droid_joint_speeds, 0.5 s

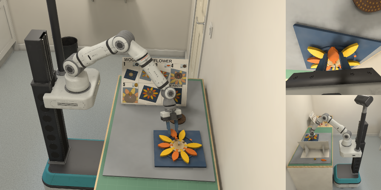R joints 19 50 90 -48 29 -91, 660 -298 61, 17 -44 -88, 93 37 -1, 34. Torso joints 518. Base. Camera 550 -1638 1339, -4 79 -61, 100 6 1

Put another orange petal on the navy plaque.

[0.00, 0.03, -0.01, -0.07, -0.01, 0.08, 0.77, 0.000, 0.000, 0.000, 0.000]
